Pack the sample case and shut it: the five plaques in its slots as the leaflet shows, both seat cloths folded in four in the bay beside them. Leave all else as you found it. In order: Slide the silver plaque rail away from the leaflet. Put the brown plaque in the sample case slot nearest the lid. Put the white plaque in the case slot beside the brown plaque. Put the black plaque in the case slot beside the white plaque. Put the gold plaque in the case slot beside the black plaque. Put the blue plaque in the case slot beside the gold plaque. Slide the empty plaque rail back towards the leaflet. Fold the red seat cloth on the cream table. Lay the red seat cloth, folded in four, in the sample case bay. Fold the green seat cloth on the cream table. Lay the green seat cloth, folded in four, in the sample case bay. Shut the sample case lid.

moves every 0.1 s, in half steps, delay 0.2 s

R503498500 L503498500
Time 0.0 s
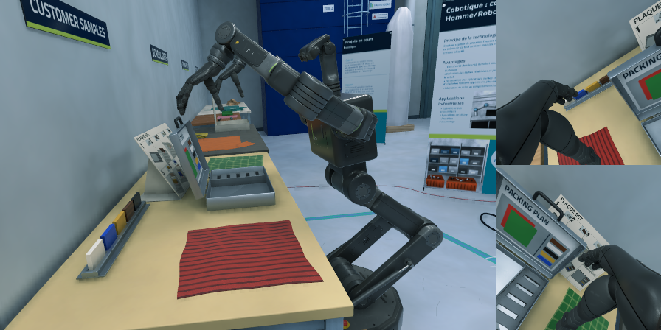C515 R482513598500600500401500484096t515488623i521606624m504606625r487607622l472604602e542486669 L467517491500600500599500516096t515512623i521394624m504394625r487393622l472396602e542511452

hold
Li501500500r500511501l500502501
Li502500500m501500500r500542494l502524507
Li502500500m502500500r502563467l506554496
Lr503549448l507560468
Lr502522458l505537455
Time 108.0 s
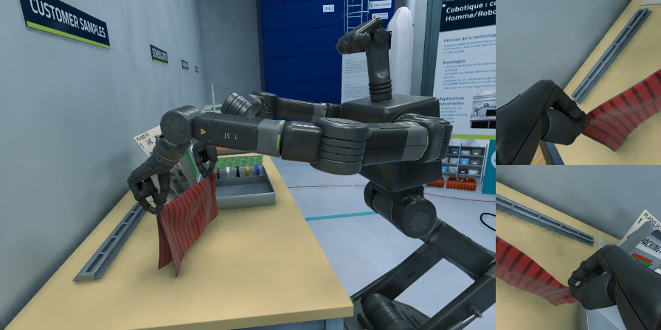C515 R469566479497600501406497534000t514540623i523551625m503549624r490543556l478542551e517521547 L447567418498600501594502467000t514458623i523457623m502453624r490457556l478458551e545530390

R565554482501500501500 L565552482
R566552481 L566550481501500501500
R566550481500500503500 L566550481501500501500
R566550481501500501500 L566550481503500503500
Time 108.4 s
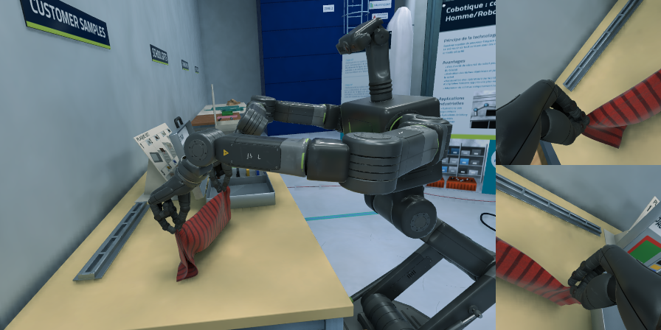C515 R480577475497600501406497534000t514540623i523551625m503549624r490543556l478542551e516525545 L458578414496600501594504467000t514458623i523457623m502453624r490457556l478458551e556536378

R565548479501500504500 L563546481e559516461
R565544479 L563542481501500504500e561512464
R563540481501500504500 L563540481e560512468
R565536482 L565536482501500504500e562514471
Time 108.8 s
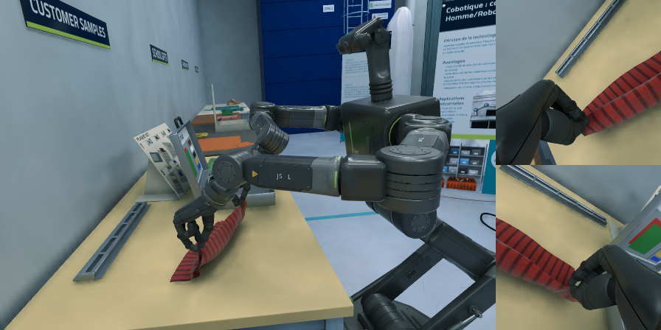C515 R492588471495600502406494534000t514540623i523551625m503549624r490543556l478542551e515531540 L471588409495600502594506467000t514458623i523457623m502453624r490457556l478458551e567540368

R566536481503500503500 L566536481501500504500e562514473
R563534481501500504500e508546458 L563534481501500504500e564510475
R558534483501500504500e508552461 L559534482
R550530484 L550528484501500501500
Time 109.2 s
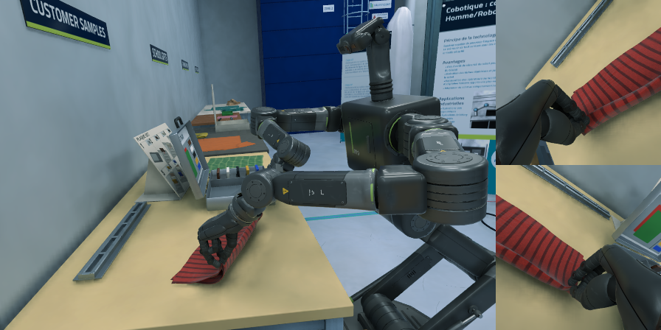C515 R504596467492600503406492534000t514540623i523551625m503549624r490543556l478542551e516535533 L483596405491600503594509467000t514458623i523457623m502453624r490457556l478458551e580542362

R540524488501500501500 L542522489
R534520490i497488494e508530476 L533518492
R521510497t503512494i499496497m503497497r500499502l500499501e505524488 L521512497t503490495i499500499m503501498r500501502l500501501
Rt501494499i500512500m502511500r500499503l501499503 Lt502508500i502485503m503488501r500501503l501502506
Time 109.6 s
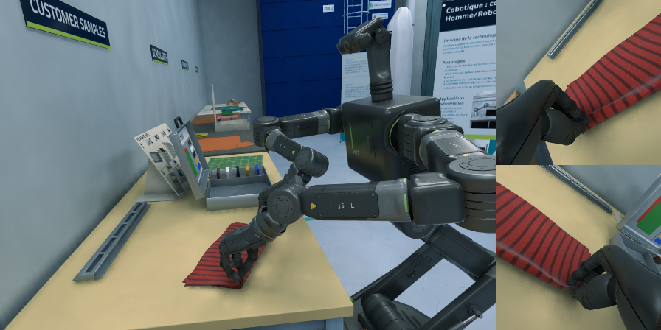C515 R514602463490599504406490534000t514540623i523551625m503549624r490543556l478542551e518544526 L493602401490599503594511467000t514458623i523457623m502453624r490457556l478458551e590544359

Rt500480501i502524501m502523501r500498508l501498507 L501498501t501521502i501473503m502476502r500502508l501502505
Rt499476502i500520500m501524501r500499505l501498506 Lt500523502i500473500m502477501r500501505l501501507
Rt500484502i499513500m501515501 Lm501484500
Ri499503499m501505500r500500502l500500502 Lt500506500i499493499m501494500r500500502l500500502
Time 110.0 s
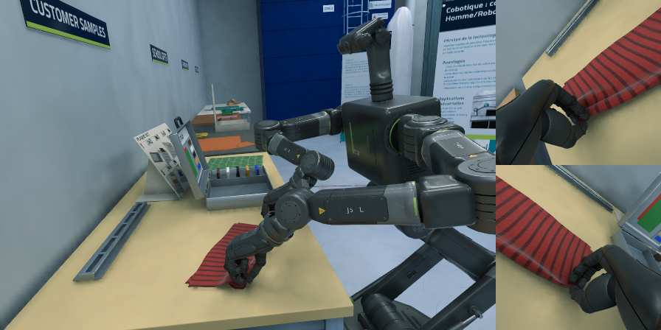C515 R517603462490599504406489533011t515535623i524562625m505560624r490541560l479540555e518547525 L495604401490599503594511467009t516466623i525443626m505440625r490459560l479460555e592544358

R501498501t500499500i500501500l500500502 Lr500500502l500500501
Rr500500502 Lr500500502
Rr500500502 Lr500500502
R501494501t500497500i500502500m500502500 L501494501t500502500i500496500m500498500
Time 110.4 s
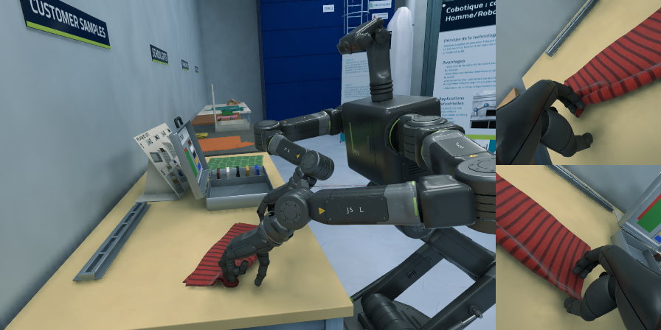C515 R517603462490599504406489533040t515519624i524575625m507575625r490541565l479539560e518547525 L495604401490599503594510467041t515481624i524426625m506425625r490459565l478461560e592544358

R501476501t500492500i500507500m500507500 L503474503t500507500i500491500m500492500
R501454501499498501500t500493500 L503452503i500490500m500491500
R493436501497492500500 L505434506503494500500m500494500
R482430498493484498500 L512430511507484499500i500499500m500499500
R469442496489474497500e489450545 L518442516510474499500i500502500m500501500
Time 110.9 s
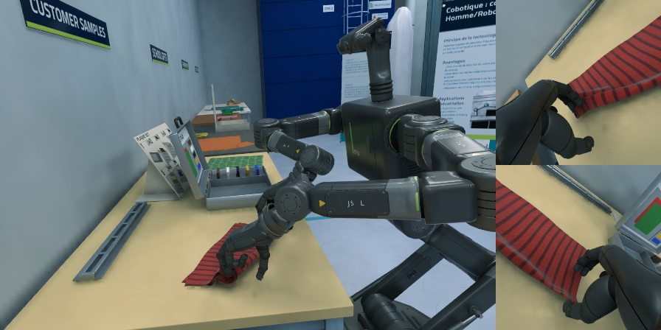C515 R517600462490599504406489533052t515513624i524580625m507580625r490541566l479539560e518545525 L495600401490599503594511467053t515486624i524418625m506418625r490459566l479461560e593543358

R462462494488466495500e489458556 L522462518513468496500
R456478493485464495500e490474560 L523478520516466497500m500501500
R457486491485464495500 L526486520516466497500
R457488491485462495500 L526488520514464498500
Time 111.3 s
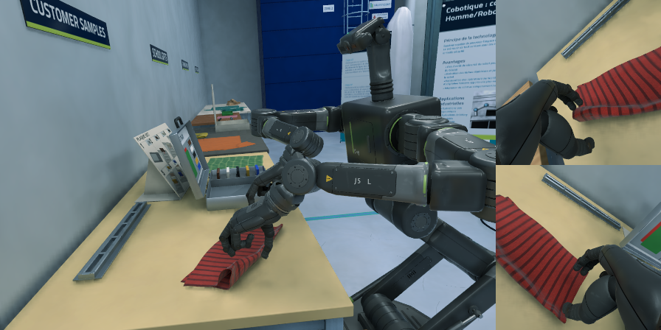C515 R511589461492600496402493518055t515512624i524581625m507582625r490541566l479539560e516536533 L498589403490599508598511482056t515488624i524418625m506417625r490459566l479461560e596541357

R458488492485462495500 L524488521513464496500
R458488492485462495500 L523488522513464496500
R459488491486464496500 L521490524513464496500
R462490488488462495500 L520490522514464498500
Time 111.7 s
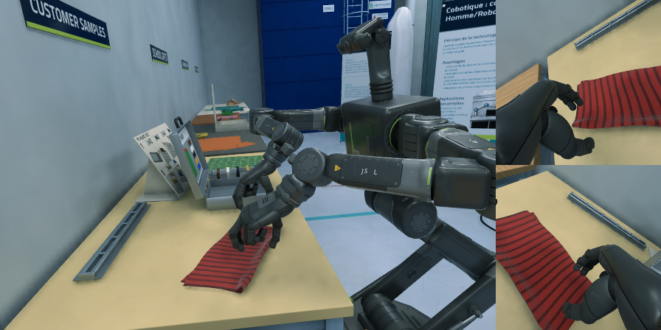C515 R502586458499599484400498490055t515512624i524581625m507582625r490541566l479539560e515536545 L503586407489598516599509510055t515488624i524418625m506418625r490459566l479461560e598541357

R463490485488462495500 L519492524513464499500
R465492485488462495500e502510526 L516492526510464499500
R468492486489462497500 L513492529510462499500
R470492484490462495500 L508492530508462500500e459494508
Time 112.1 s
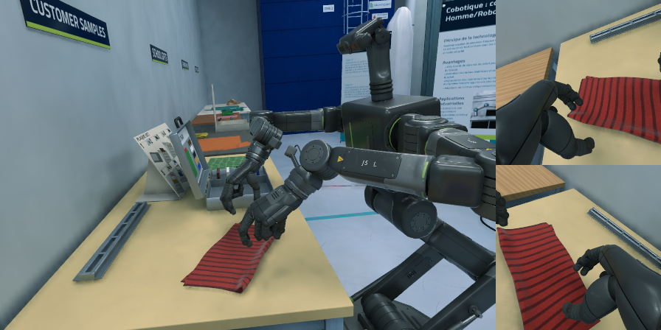C515 R495585455507597478405499468055t515512624i524581625m507582625r490541566l479539560e515539554 L507585411486597522595506532055t515488624i524418625m506418625r490459566l479461560e598541357

R473494482492460497500 L508494530508462500500e454494512
R477496480493460495500 L504494531507462502500e444496515
R480494478494460497500 L503494533507460502500
R483498478494460497500 L501498534504460502500
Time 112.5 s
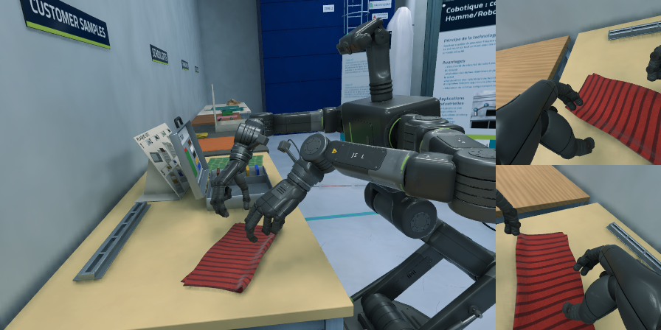C515 R489584451517595475419499442055t515512624i524581625m507582625r490541566l479539560e515541556 L508584417479595523581503558055t515488624i524418625m506418625r490459566l479461560e590541359

R481496476496460498500 L497496535503460503500
R484498477496460498500 L495498537501460504500
R486498475497460497500 L495498537501460504500
R487498477497462497500 L495498537503462503500
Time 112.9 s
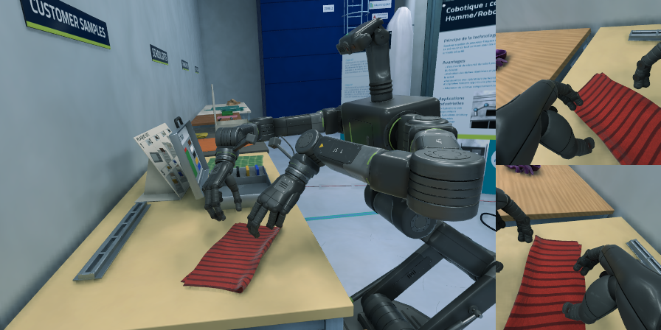C515 R485584446526594478437499422055t515512624i524581625m507582625r490541566l479539560e515545551 L508584423472594520563503578055t515488624i524418625m506418625r490459566l479461560e577541363

R489498475496462498500 L497498535503462503500e428500549
R491498481497468500500 L497498530501470501500e442494544
R495498488497478500500 L499498523501478501500e460490533
R499496496500488500500 L499496514500488500500
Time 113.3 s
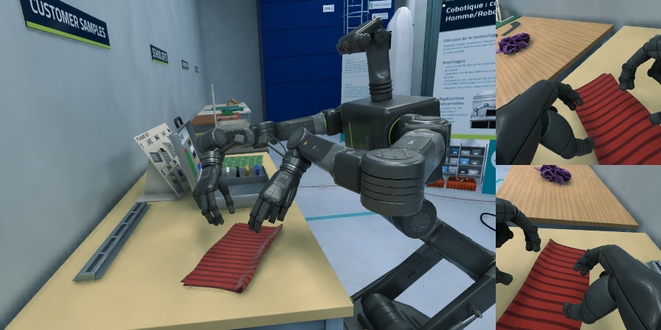C515 R482584441534593483459499409055t515512624i524581625m507582625r490541566l479539560e515548539 L506584430465593513540502592055t515488624i524418625m506418625r490459566l479461560e561542373

hold
L501498501
R501498501
hold
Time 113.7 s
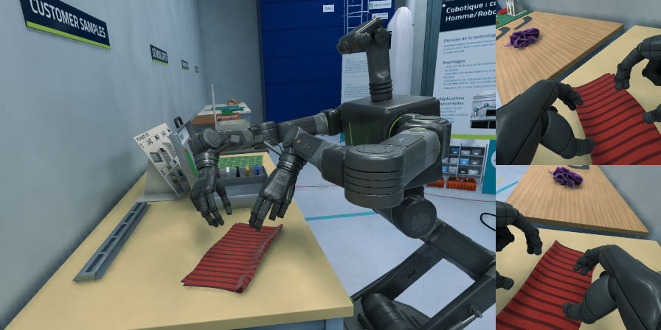C515 R482584440535593486467499406055t515512624i524581625m507582625r490541566l479539560e516548533 L506584432464593510533502594055t515488624i524418625m506418625r490459566l479461560e556540377

hold
hold
L500498503
hold
hold
L501498501
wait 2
R500520500499502501500 L497518497499502501500
R496544498496504501500 L493542493499504501500
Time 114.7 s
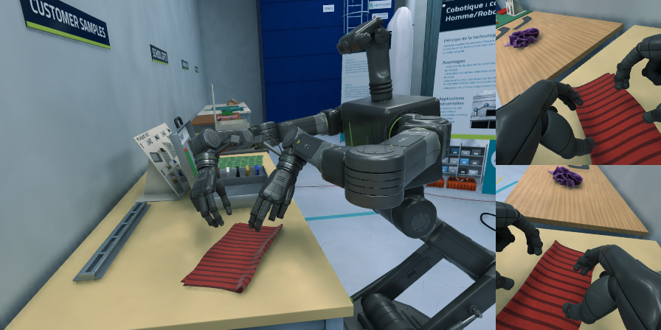C515 R482584440535593486466499406055t515512624i524581625m507582625r490541566l479539560e517548533 L506584432464593510533502594055t515488624i524418625m506418625r490459566l479461560e556541377

R494572497494508503500 L492570488496506501500
R493582495494508503500e507544502 L491580487496508501500e512534492
R496576498 L495576491e509528495
R499556501499502501500 L499556499
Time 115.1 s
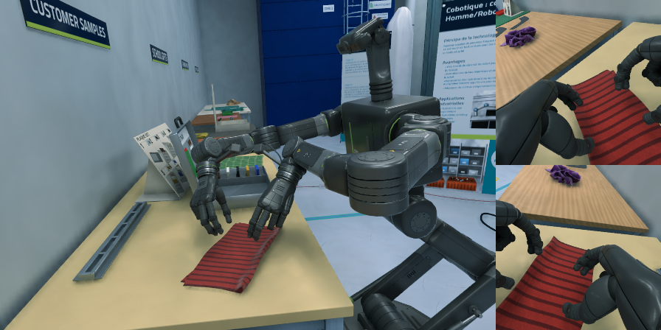C515 R481591439534593483464496407055t515512624i524581625m507582625r490541566l479539560e517553533 L504591430464593510536504593055t515488624i524418625m506418625r490459566l479461560e557544376

R501536501 L501538501499500501500
R504524502t500504500i500497500m500497500 L503522503t500497500i500503500m500503500
R501510501t500506500i500495500m500495500 L501510501t500495500i500505500m500505500
R503506503i500495500 Lt499495500i500505500m500505500
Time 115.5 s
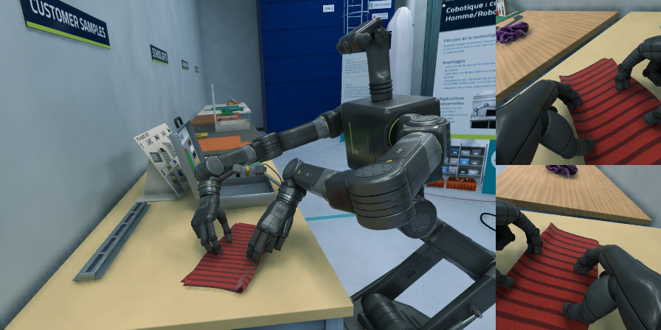C515 R480604439533593481462495408055t515512624i524581625m507582625r490541566l479539560e518560533 L503604429464593510538505592055t515488624i524418625m506418625r490459566l479461560e558550376

R501506501499500501500t499505500i500495500m500495500 Lt499495500i500505500m500505500
Rt499504500i500495500m500495500 L501504501497500500500i500505500m500505500
Rt499504500i500495500m500495500 Lt499496500i500505500m500505500
R501504504497500500500t499504500i500495500m500495500 Li500505500m500505500
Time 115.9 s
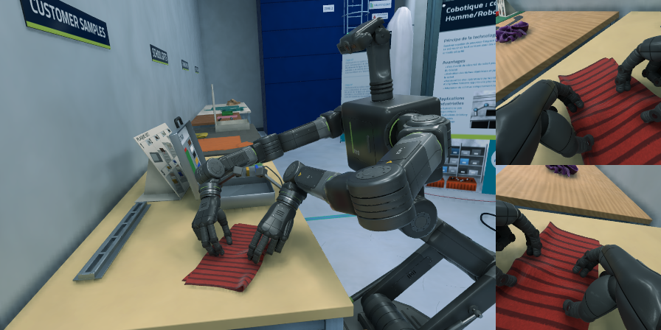C515 R480605439532593481462494408045t516516624i524576625m507577625r490541566l479539560e519560532 L503605429463593509538506592046t516484624i524424625m507423625r490459566l479461560e558550376

Rt498504500i500495500m499495500 L501504501497500500500t498496500i500504500m500505500
Rt498504500i500495500m499495500 Lt498496500i500504500m500505500
R503504503499500501500t498505500i500495500m500495500 L501504501496500501500t498496500i500504500m500505500
R503506503497500503500t498505500i500495500m500496500 L503504500t498496500i500504500m500505500
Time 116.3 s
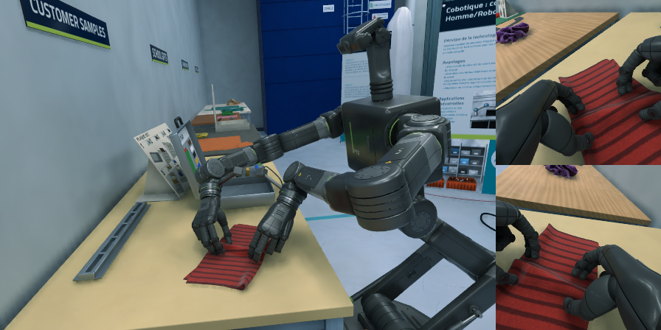C515 R480605439532592479462493408036t517519624i524569625m507571625r490541566l479539560e519561533 L503605429463592508538507592037t517481624i524430625m507428625r490459566l479461560e558550376

Rt498505500i500495500m500496500 Lt498496500i500504500m500505500
Rt498505500i500495500m500496500 L503504500497500500500t498496500i500505500m500505500
Rt498505500i500495500m500496500 Lt498496500i500505500m499505500
Rt498505500i500495500m500496500 Lt498496500i500505500m499505500
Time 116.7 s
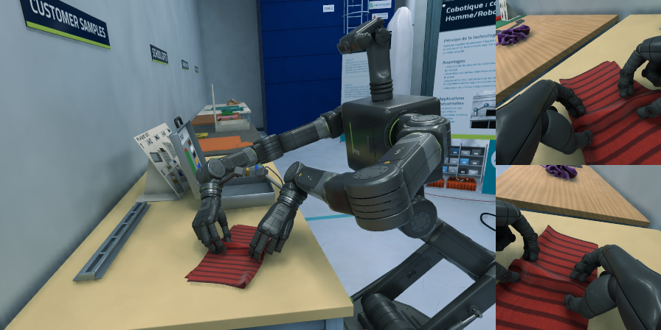C515 R480605439531592478462491408026t517524625i524563625m506566625r490541566l479539560e519561534 L503605429462592507538509592027t517477624i524435625m507434625r490459566l479461560e557551377

Rt498506500i500495500m500496501 Lt498495500i500505500m500505500
Rt498506500i500495500m500496501 Lt498495500i500505500m500505500
R501504504t498506499i500494500m500495500 Lt498495500i500505500m500504500
R501504504500500500500t498507500i500494500m500499500 Lt498495500i500505500m500504500
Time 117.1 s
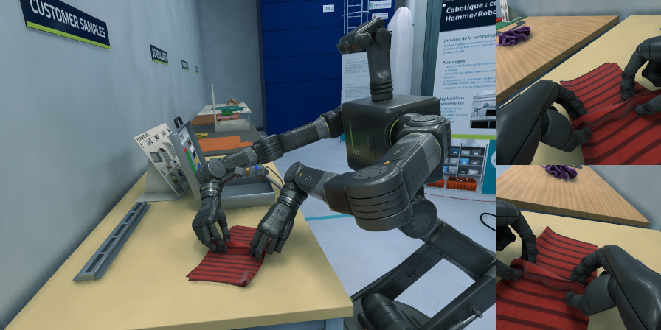C515 R480605439531592478462491408016t517529625i524557626m507562625r490541566l479539560e519561534 L503605429462592506538510592017t517472624i524441625m506440625r490459566l479461560e557551377

Ri499494499 L503502503t498495500i500505500m500504501
R501502504t499507499i499494498 Lt499495500i500506500m500504501
Rt499509499 L503502503t499494500i500506499m500505500
Rt500508498i499497499m499498499 L503502503t499493500m499500500
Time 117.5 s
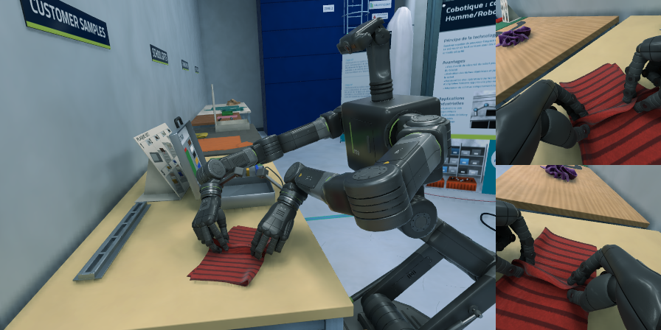C515 R480605438531592477462490408007t516534626i524551626m507560625r490541566l479539560e519562534 L503605429462592506538510592006t516467625i524447626m507444625r490459566l479461560e557551377

Rt501518494i497493497m499493497r500500498l500500498 Lt499495499i499503499m499501499
Rt502526489i496488495m499488495r500500497l501500497 Lt500486495i497507497m499508497r500500499l500500499
Rt502528487i495485494m499488495r500500497 Lt501476491i496511495m499513495r500500497l501500497
Rt502527488r500500497l501501497 L503502500t503469487i495514494m499516493
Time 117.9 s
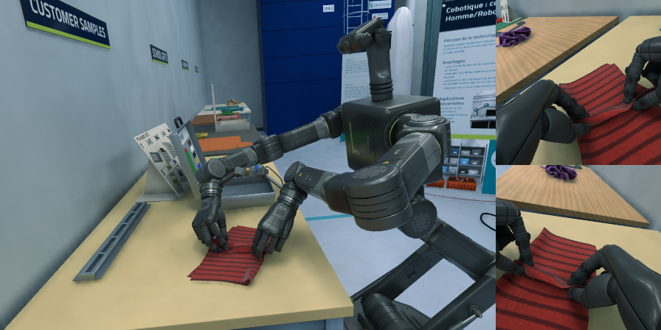C515 R480605439531592477462490408002t516537625i524550626m506558624r490541566l479539559e519562534 L503605429462592506538510592002t516465626i525450626m506445626r490459566l479461560e557551377

R501500504r500500497 Lr500500497l501499497
Ri493487494r500500497l500500498 Li495512495r500500497
R500496506r500500497l500500498 L504498502l500500498
R500486503l500500498 L504488502r500500497l500500498
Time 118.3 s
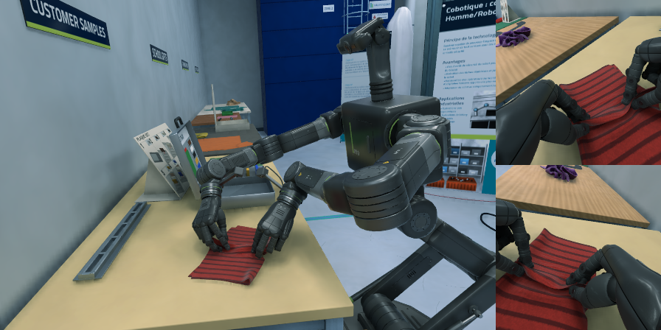C515 R480605438531592477462490408000t515540624i527549625m505555624r490541562l479540556e519562534 L503604429462592506538510592000t516466626i526453625m505448626r490460563l479460557e557550377

R500472503r500501497l500501498 L504474502501500499500l500500498
R500458503503500500500t503525489l500501498 L503458500503500497500r500499497l500499498
R500442506506500497500 L503444500506500497500l500499498
R501428504509500498500r499501499l500501499 L503430500509500498500r500499498l500499498e510466491
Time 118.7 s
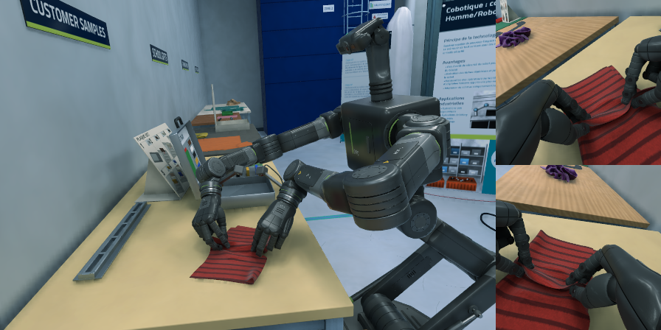C515 R480603438531592478462491408000t515541624i527548625m505554623r490541558l479540553e518561535 L503603429462592507538509592000t516465626i526453625m505449625r490460560l479460554e557550377

R500428503509502498500l500501499 L503430500509500498500r500499498e509462492
R499440501507500499500 L503442500506500497500l500499499
R498460504506500497500r500501499 L504464502503500497500r500499499
L503482503501500499500
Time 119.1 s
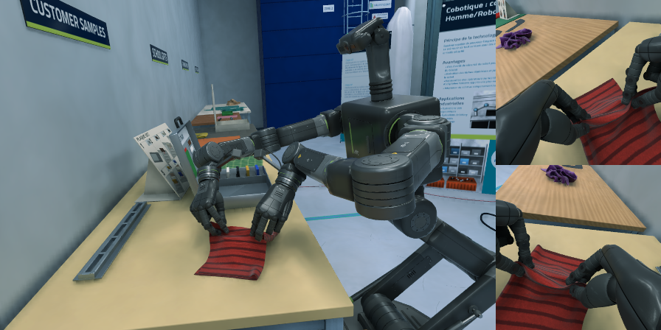C515 R480591438533593482462496408000t515541624i527549625m505554624r490542557l478542551e517553533 L503591429464593511538504592000t516465626i526453625m505449625r490458557l478459552e559544375

hold
Lr499499500
hold
hold
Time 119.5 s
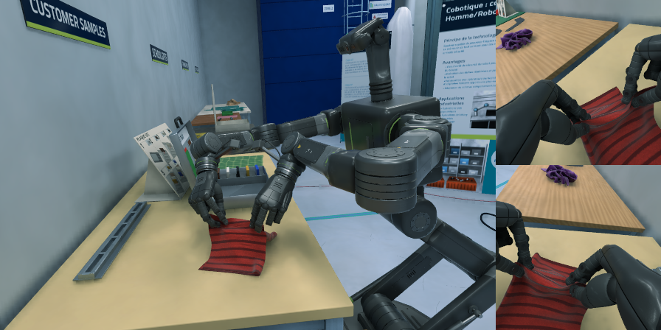C515 R480586438534593484462498408000t515541624i527549625m505554624r490543556l478542551e517550532 L503586429465593513538502592000t516465626i526453625m505449625r490457556l478458551e559541374

R500474503 L501474501
R498450504 L501450501
R500420506e497452500 L501422501e504450499
R500406508500504500500e497444503 L503408503500502500500e510420502
R501392516500510500500e498440513 L500396506500508500500e518406500
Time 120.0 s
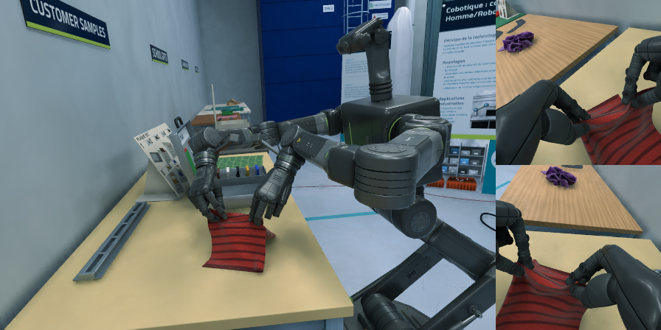C515 R480581438534593484462498408000t515541624i527549625m505554624r490543556l478542551e517548532 L503581429465593513538502592000t516465626i526453625m505449625r489457556l478458551e559540374

R502390526500516500500e497442527 L498392510500516500500e527408500
R503388543500524500500e495440548 L495392518500524500500e528426501
R504394558500530500500e496442571 L490396528500530500500e518446502
R497416583500534500500e498454593 L480420553500536500500e493466517
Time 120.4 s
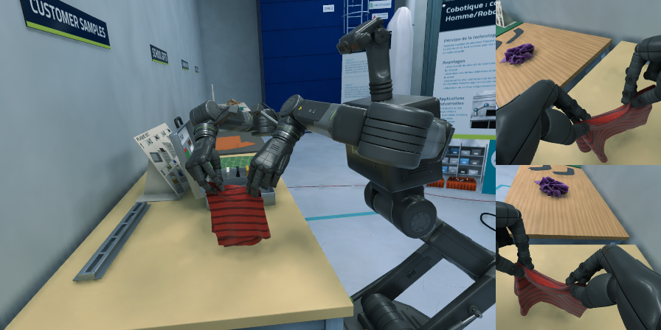C515 R480561441533593482455498411000t515541624i527549625m505554624r490543556l478542551e516537534 L503561430466593515544502590000t516465626i526453625m505449625r489457556l478458551e562523374

R489448607500536500500e503472611 L470450578500536500500e471478531
R482476624500534500500e508490619 L464478594500534500500e454488544
R479490629500532500500e514498620 L459494601499532501500e445490550
R481500628500530500500e521502613 L461502603500532503500
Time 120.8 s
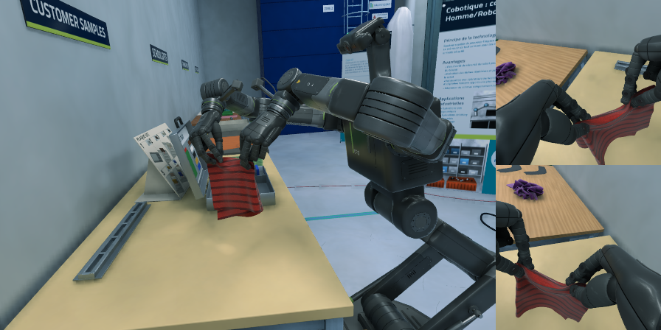C515 R479547457528593475436498423000t515541624i527549625m505554624r490543556l478542551e516528552 L499547441471593522564501577000t516465626i526453625m505449625r489457556l478458551e562514378

R482502627500530500500 L461504603500530503500
R483502628501532501500 L461504606500530503500
R483502628500532503500 L459506607500532503500
R483502628500532503500 L458504608500532506500
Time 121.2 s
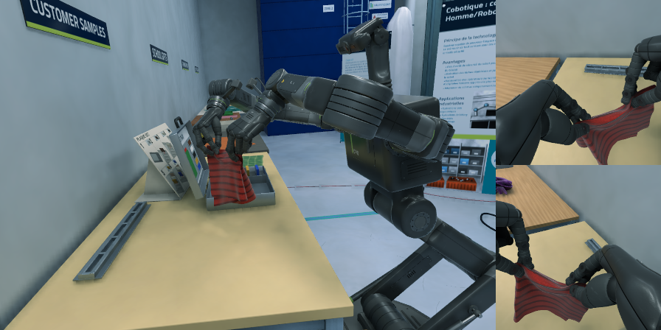C515 R475547480522593469422497438000t515541624i527549625m505554624r490543556l478542551e520528574 L491547461475593527578502563000t516465626i526453625m505449625r489457556l478458551e552513388

R485502627498530504500e551504589 L459504607500532506500
R485502627498530507500 L458504608500532508500
R485502627498530510500 L457504611498532510500
R485504624498532510500 L456506612498532510500
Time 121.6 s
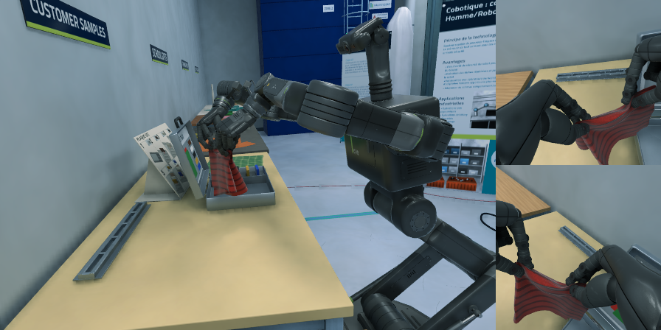C515 R472548505512593464410495456000t515541624i527549625m505554624r490543556l478542551e528530593 L483548482479593531589505545000t516465626i526453625m505449625r489457556l478458551e542514402

R487502623498532510500 L456506610498532510500
R487502620498532510500 L458506608498530513500
R488502616498530510500 L458504605498530513500e477516585
R491502592498524507500e553506541 L466504585499524511500e484514569
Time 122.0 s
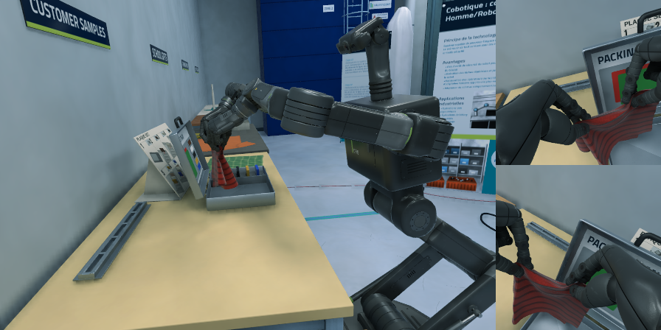C515 R469549526500592461404488473000t515541624i527549625m505554624r490543556l478542551e541533608 L476549502481592533596510527000t516465626i526453625m505449625r489457556l478458551e535517418

R495500566500518506500 L476502560500518508500e490512549
R497496532 L487500528e494508529
L494498508
hold
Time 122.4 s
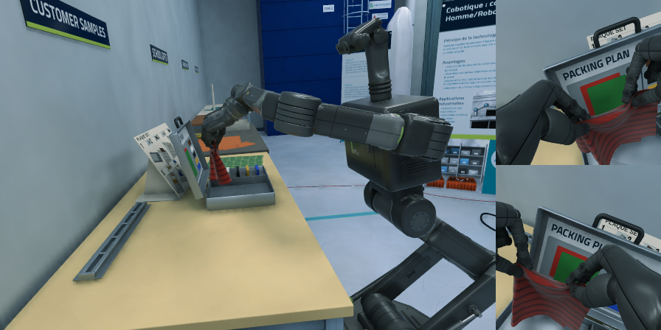C515 R466550545488591461402483490000t515541624i527549625m505554624r490543556l478542551e552535617 L469550520481592535598517510000t516465626i526453625m505449625r489457556l478458551e532519431

R501500499500500500500
hold
R503498500
hold
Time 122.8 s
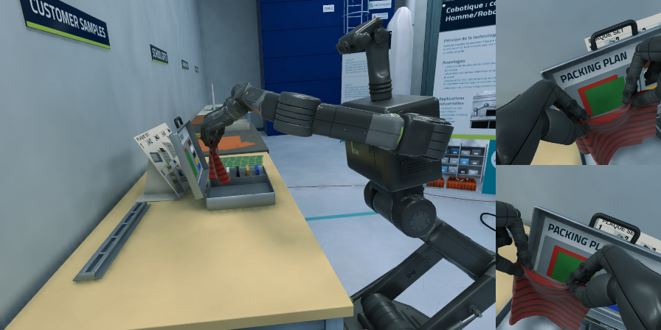C515 R466550547487591461402483492000t515541624i527549625m505554624r490543556l478542551e553535618 L468550522481591536598517509000t516465626i526453625m505449625r489457556l478458551e532519433

B498500495
B497499489
B497499489
hold
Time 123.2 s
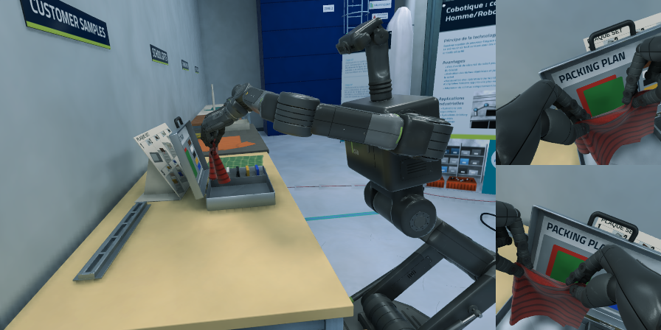C515 R467550548487591461402483493000t515541624i527549625m505554624r490543556l478542551e554535618 L469550523481591536598517508000t516465626i526453625m505449625r489457556l478458551e532519433

hold
L498502491
hold
hold
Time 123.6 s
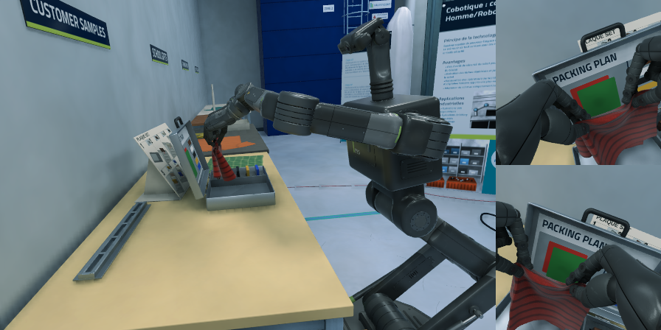C515 R468550551486591461402482494000t515541624i527549625m505554624r490543556l478542551e557535620 L470550526481591536598517507000t516465626i526453625m505449625r489457556l478458551e531519435

hold
L504496499
hold
hold
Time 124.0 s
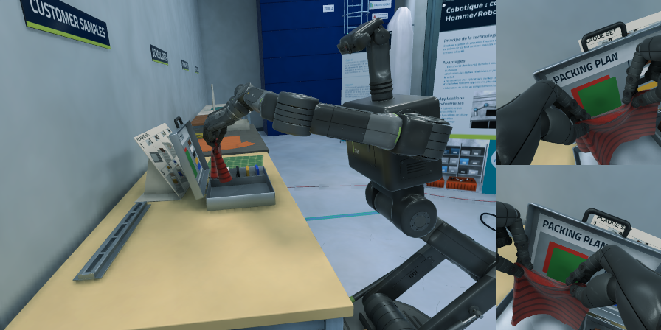C515 R468550551486591461402482494000t515541624i527549625m505554624r490543556l478542551e557535620 L470550526481591536598517507000t516465626i526453625m505449625r489457556l478458551e531519435

hold
hold
hold
hold
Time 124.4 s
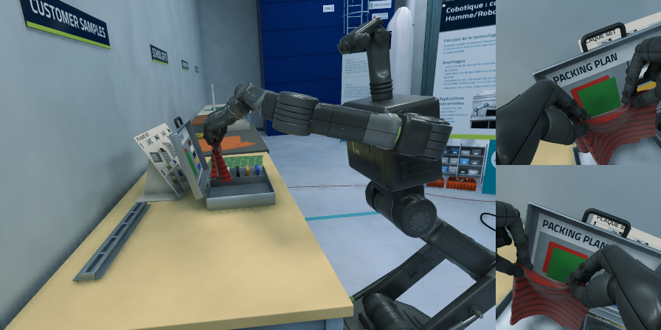C515 R468550551486591461402483494000t515541624i527549625m505554624r490543556l478542551e557535620 L470550526481591536598517507000t516465626i526453625m505449625r489457556l478458551e531519435

hold
hold
hold
hold
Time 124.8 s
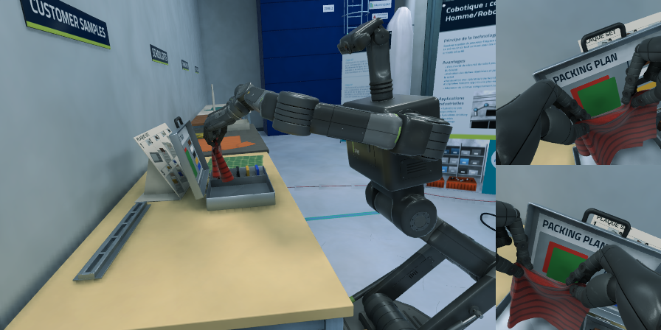C515 R468550551486591461402483494000t515541624i527549625m505554623r490543556l478542551e557535620 L470550526481591536598517507000t516465626i526453625m505449625r489457556l478458551e531519435

hold
hold
hold
hold
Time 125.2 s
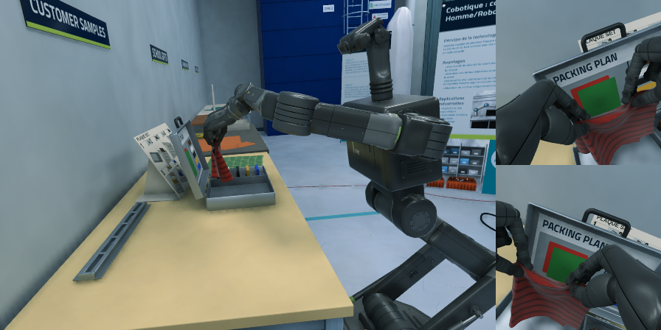C515 R468550551486591461402483494000t515541624i527549625m505554624r490543556l478542551e557535620 L470550526481591536598517507000t516465626i526453625m505449625r489457556l478458551e531519435

hold
hold
hold
hold
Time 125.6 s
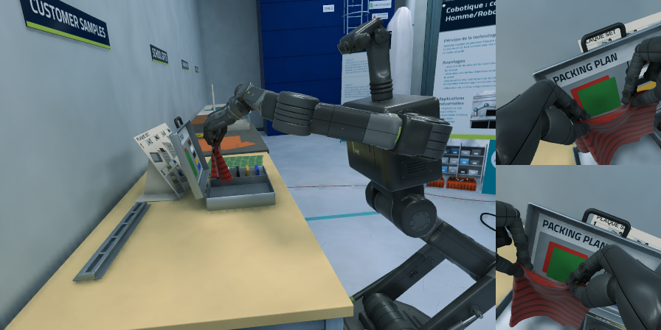C515 R468550551486591461402483494000t515541624i527549625m505554624r490543556l478542551e557535620 L470550526481591536598517507000t516465626i526453625m505449625r489457556l478458551e531519435

hold
hold
hold
hold
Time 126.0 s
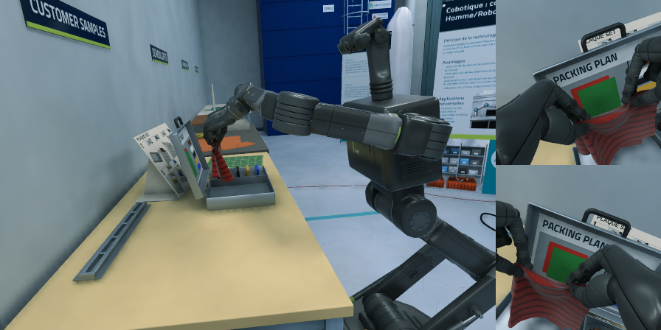C515 R468550551486591461402483494000t515541624i527549625m505554624r490543556l478542551e557535620 L470550526481591536598517507000t516465626i526453625m505449625r489457556l478458551e531519435

hold
hold
hold
hold
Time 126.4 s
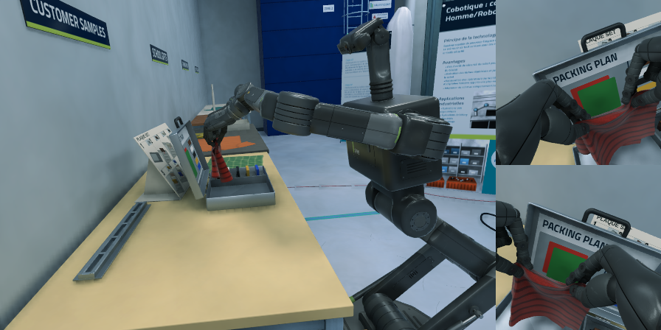C515 R468550551486591461402483494000t515541624i527549625m505554624r490543556l478542551e557535620 L470550526481591536598517507000t516465626i526453625m505449625r489457556l478458551e531519435

hold
hold
hold
hold
